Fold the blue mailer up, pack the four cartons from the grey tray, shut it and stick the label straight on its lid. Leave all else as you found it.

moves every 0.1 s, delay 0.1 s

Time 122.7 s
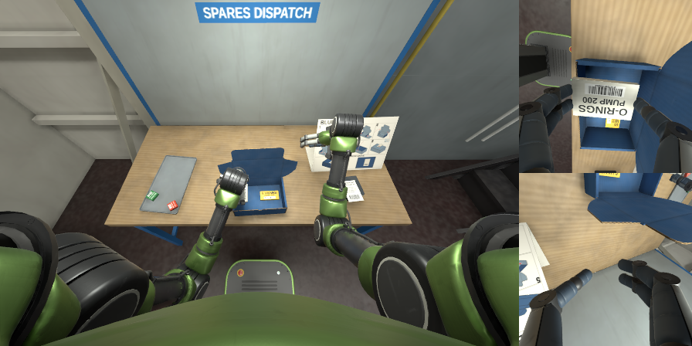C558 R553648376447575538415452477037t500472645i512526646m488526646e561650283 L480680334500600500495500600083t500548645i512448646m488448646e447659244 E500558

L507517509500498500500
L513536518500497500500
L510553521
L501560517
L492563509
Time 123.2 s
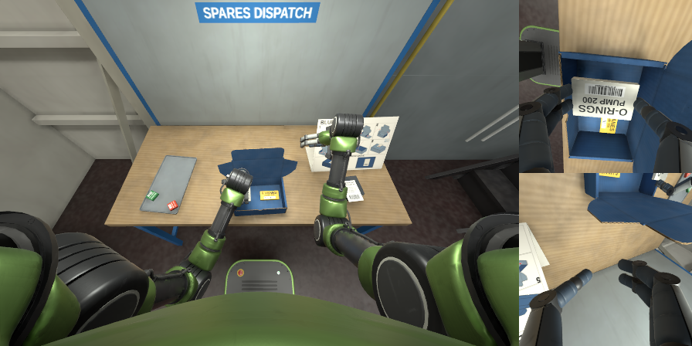C558 R553648376447575538415452477037t500472645i512526646m488526646e561650283 L483691339500600500493500600083t500548645i512448646m488448646e448659246 E500558

L488561503
L490553499
L494542498
L497526498
L499514499
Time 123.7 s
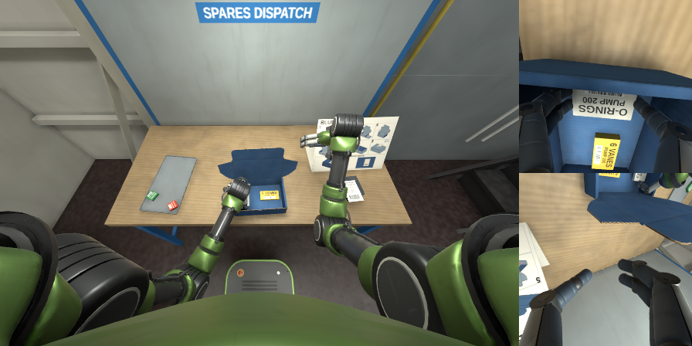C558 R553647376447575538415452477037t500472645i512526646m488526646e561650283 L480713341500600500492500600083t500548645i512448646m488448646e447659244 E500558

hold
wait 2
Lt500482499i500516500m500515500
Lt500494500i500505500m500505500
Lt500501500i500499500m500499500
Lt500502500i500498500m500498500
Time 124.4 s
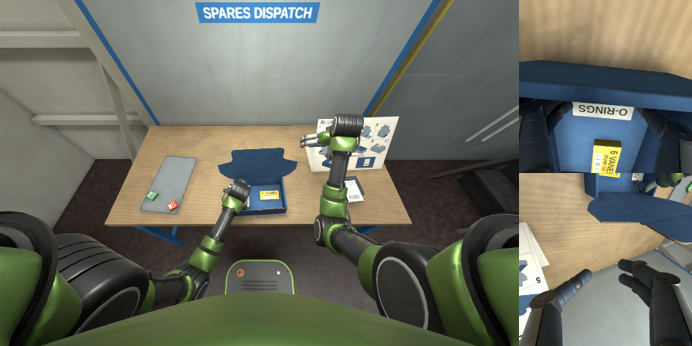C558 R553648376447575538415452477037t500472645i512526646m488526646e561650283 L479715341500600500492500600084t500548645i512448646m488448646e447659244 E500558

Lt500502500i500497500m500497500
Lt500503500i500496500m500496500
Lt500513500i500489500m500489500
Li500488500m500488500
Lt500508501i500489500m500489500
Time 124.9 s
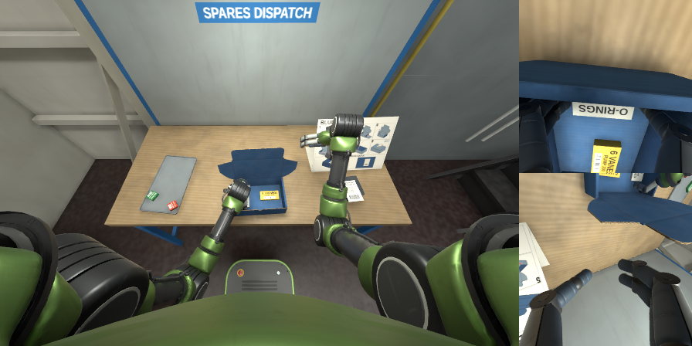C558 R553648376447575538415452477037t500472645i512526646m488526646e561650283 L479715341500600500492500600101t500558645i512440646m488440646e447659243 E500558

Lt500501500i500493500m500499500
Li500503500m500504500
Lt500495501i500505501m500504501
L500496499t500488502i500512502m500508502
L500481499t500482501i500515502m500514502
L500464499t500487501i500512502m500511502
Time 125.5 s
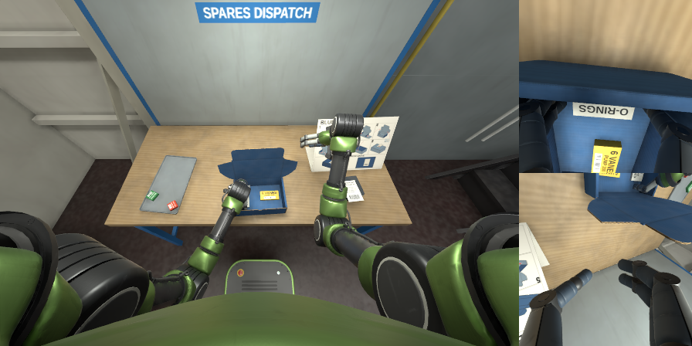C558 R553648376447575538415452477037t500472645i512526646m488526646e561650283 L479715340500600500492500600104t500558646i512437647m488437647e447659243 E500558

L499449498t500509499i500497499m500498499
L499443497t500515499
L500442491
L501445486
L501460486
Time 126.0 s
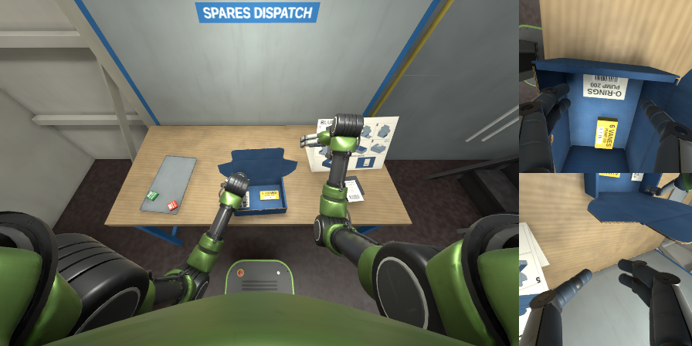C558 R553648376447575538415452477037t500472645i512526646m488526646e561650283 L479697340500600500492500600102t500560646i512441647m488441647e447659244 E500558

hold
hold
hold
hold
hold
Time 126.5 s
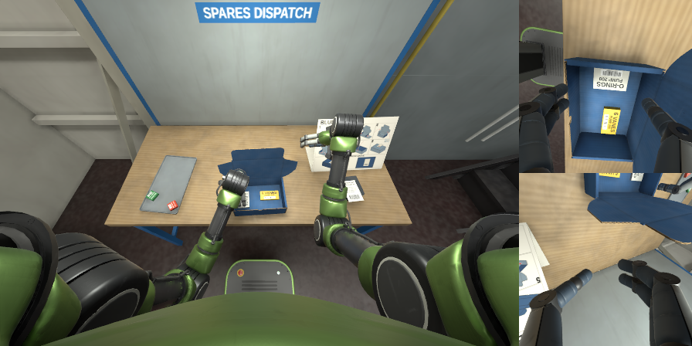C558 R553648376447575538415452477037t500472645i512526646m488526646e561650283 L480687336500600500492500600105t500562646i512440647m488440647e447659244 E500558

L473500500499485498500t500492500i500507500m500507500
L446500501497471496500t500489500i500511500m500511500
L422502502496458495500t500489500i500511500m500511500
L414503502496453495500t500498500i500502500m500502500
L411505502496449495500t500490500i500507500m500507500
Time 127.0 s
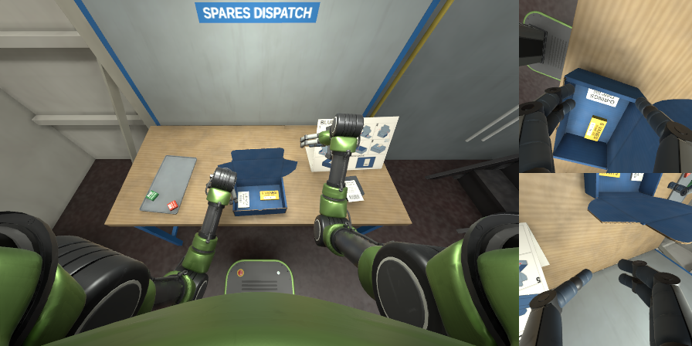C558 R553648376447575538415452477037t500472645i512526646m488526646e561650283 L464688337505600498464504593084t500551646i512450647m488450647e446659243 E500558

L411506502497447495500t500498500i500501500m500501500
L411507503497445496500t500490500i500508500m500508500
L412508504497444497500t500502500i500501500m500500499
L412508506498444498500
L412509506498444499500i500498500m500498500
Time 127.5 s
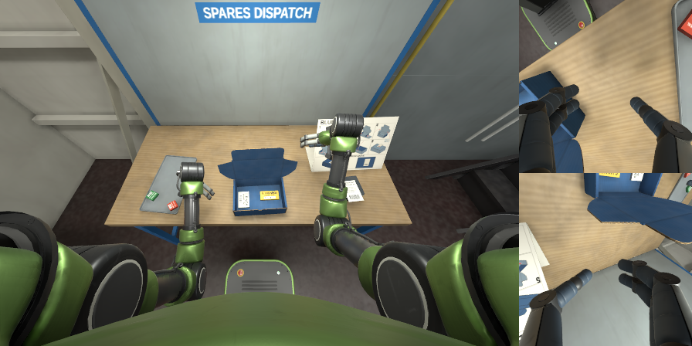C558 R553648376447575538415452477037t500472645i512526646m488526646e561650283 L430690339514599500412512545074t500546646i512454647m488455647e446659247 E500558

L412509507498444500500
L412510508497445501500
L412510508497446502500
L413509508496447503500
L413508508496447504500
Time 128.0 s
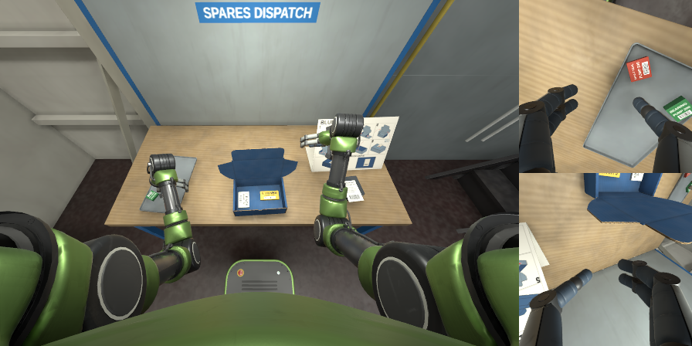C558 R553648376447575538415452477037t500472645i512526646m488526646e561650283 L396694342512599507405514473079t500549646i512453647m488453647e439656262 E500558

L413507507494447505500
L413507506492445505500
L417505503490447506500
L440502501492461505500
L466500498
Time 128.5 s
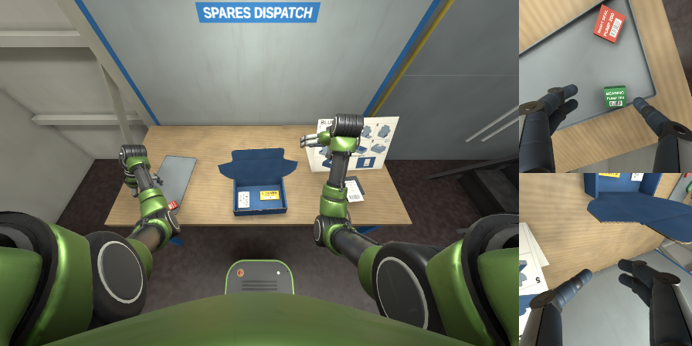C558 R553647376447575538415452477037t500472645i512526646m488526646e561650282 L362698344503600503447504415079t500549646i512453647m488453647e420645283 E500558

L487499498498491502500
hold
hold
hold
L501499499
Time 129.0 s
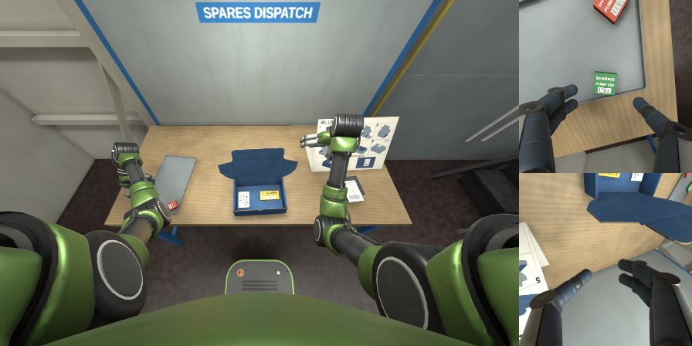C558 R553647376447575538415452477037t500472645i512526646m488526646e561650283 L356698344500600500458500409079t500549646i512453647m488453647e413639289 E500558

hold
L502501499t500497500i500504500m500504500
L503514499t500496500m500505500
L504529499i500504500
L503539499t500496500i500505500m500505500
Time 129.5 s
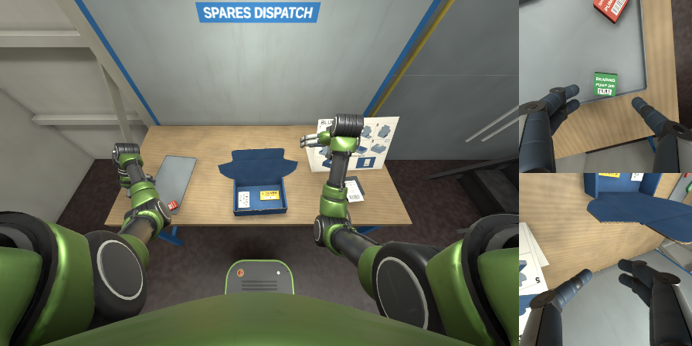C558 R553647376447575538415452477037t500472645i512526646m488526646e561650282 L357700344500600500458500409073t500546646i512456647m488456647e413639289 E500558

L502540499t500496500m500505500
L501532499t500496500i500505500m500505500
L501522499t500496500i500505500m500505500
L501511499t500495500i500505500m500505500
L501505499t500495500i500505500m500505500
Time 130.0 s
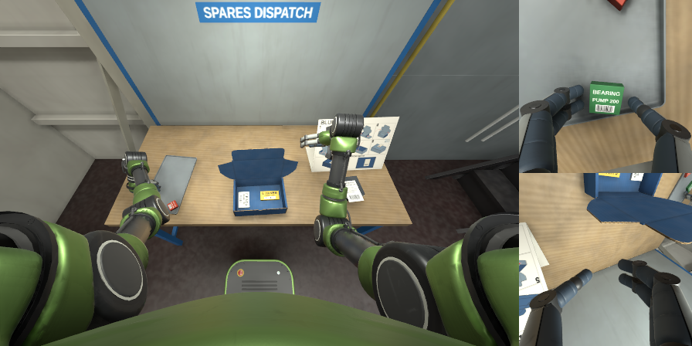C558 R553647376447575538415452477037t500472645i512526646m488526646e561650282 L357714344500600500458500409061t500541646i512462647m488463647e412637291 E500558

Lt500495500i500505500m500505500
Lt500495500i500505500m500505500
Lt500494500i500505500m500505500
Lt500494500i500505500m500505500
Lt500494500i500505500m500505500
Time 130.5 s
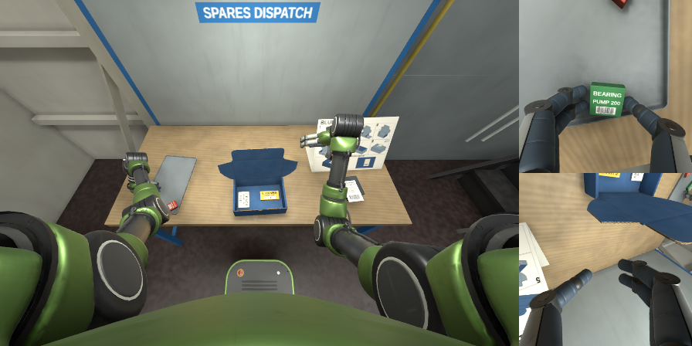C558 R553648376447575538415452477037t500472645i512526646m488526646e561650282 L357714344500600500458500409048t500533646i512466647m488469647e412637291 E500558

Lt500494500i500505500m500505500
Lt500499500i500506500m500501500
Li500502500
Lt500490497i500506498m500507498
Lt500482494i500512497m500513497
Lt500475491i500517495m500518495
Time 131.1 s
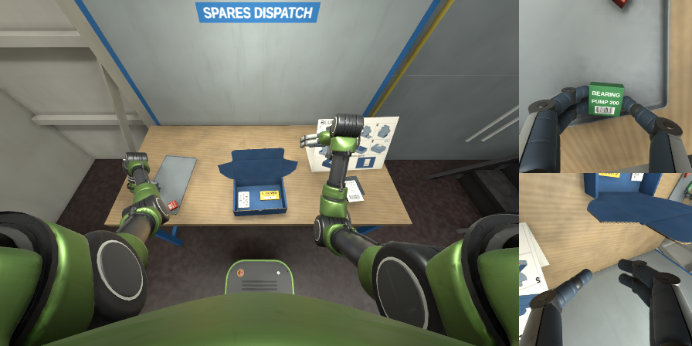C558 R553647376447575538415452477037t500472645i512526646m488526646e561650283 L357714344500600500458500409043t500530646i512470647m488470647e412637291 E500558

L501498498t500477492m500518495
L501490498
L501479499t500479493i500517495m500519495
L500459500
L501447499
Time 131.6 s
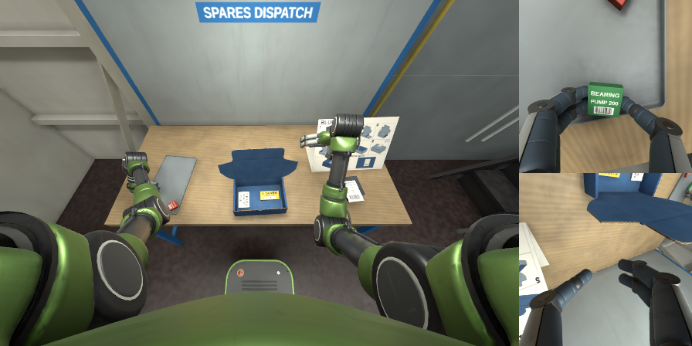C558 R553647376447575538415452477037t500472645i512526646m488526646e561650282 L357712344500600500458500409040t500528645i512471646m488471647e413638290 E500558

L501454498
L502472498
hold
hold
hold
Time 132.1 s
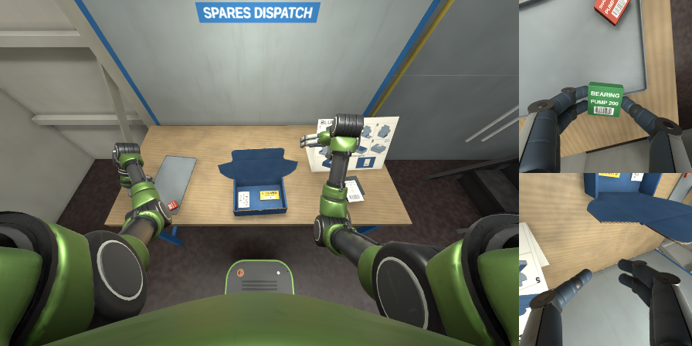C558 R553647376447575538415452477037t500472645i512526646m488526646e561650283 L357698344500600500458500409040t500528645i512471646m488471647e414639289 E500558

hold
hold
hold
L501498499
L501498499
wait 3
L524505514516498504500
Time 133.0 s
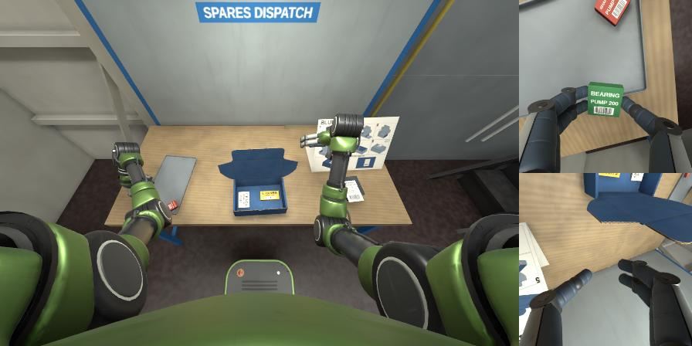C558 R553647376447575538415452477037t500472645i512526646m488526646e561650282 L357698344500600500458500409040t500528645i512471646m488471647e414639289 E500558

L547510528532494508500
L572504532544481510500
L584491525547466508500
L589476508545452502500
L590468491540445496500
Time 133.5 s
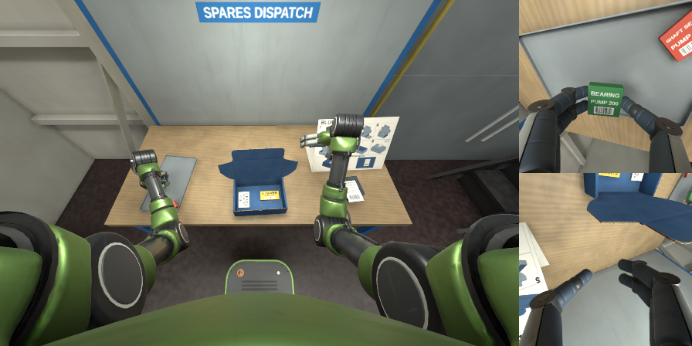C558 R553647376447575538415452477037t500472645i512526646m488526646e561650282 L377699355484590541477536410040t500528645i512471646m488471647e428651275 E500558

L587464475533442490500
L584465464527443485500
L582469457520446481500
L582474453515449478500
L582480453509453476500
